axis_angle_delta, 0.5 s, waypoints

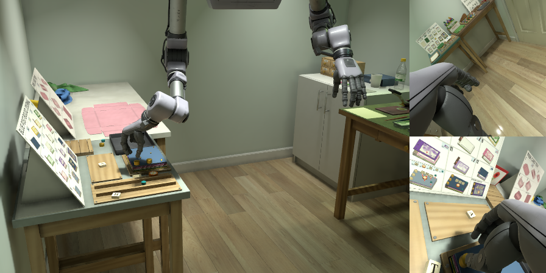R 174 -405 73, -5 -7 -100, -53 -84 8, 25, tips 15 27 125, 22 66 126, 5 67 125, -11 40 66, -27 37 59. L 217 314 266, 0 0 -100, -100 0 0, 96, tips 15 12 123, 26 -105 124, 5 -106 125, -16 -106 122, -40 -102 103. Base. Camera 1489 -252 595, -94 7 -33, 8 100 0

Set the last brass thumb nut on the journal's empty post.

right position: -1.9 -10.4 1.1; rotation: 0.22 -0.11 0.97 7.3; gripper: 2.5; thumb: 0.0 0.0 0.0; index: 0.0 0.0 0.0; middle: 0.0 0.0 0.0; ring: 0.0 0.0 0.0; little: 0.0 0.1 -0.1
left position: 0.0 -0.1 -0.1
base: 0.0 0.0 0.0
